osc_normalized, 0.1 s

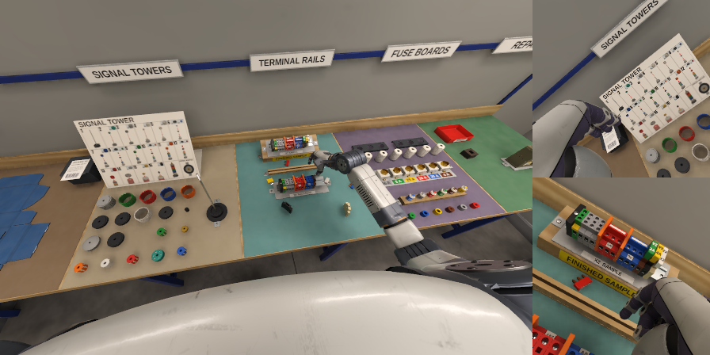R 576 -286 83, 8 20 -98, 100 1 9, 40, tips 15 9 124, 15 84 125, 7 44 74, -10 40 66, -21 39 59. L 376 506 522, 0 0 -100, -100 0 0, 96, tips 15 12 123, 21 -106 124, 4 -106 125, -13 -107 122, -28 -104 102. Base. Head -9 54. Camera 120 -10 703, 58 -9 -81, -15 -99 0

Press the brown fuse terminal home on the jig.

[-0.004, 0.000, -0.027, 0.000, 0.000, 0.000, 0.18, 0.000, 0.000, 0.000, 0.000, 0.000, 0.000, 0.000, 0.000, 0.000, 0.000, 0.000, 0.000, 0.000, 0.000, 0.000, 0.000, 0.000, 0.000, 0.000, 0.000, 0.000, -1.00, 0.000, 0.000, 0.000, 0.000, 0.000, 0.000, 0.000, 0.000, 0.000, 0.000, 0.000, 0.000, 0.000, 0.000, 0.000, 0.000, 0.000, 0.000, 0.000, 0.000]
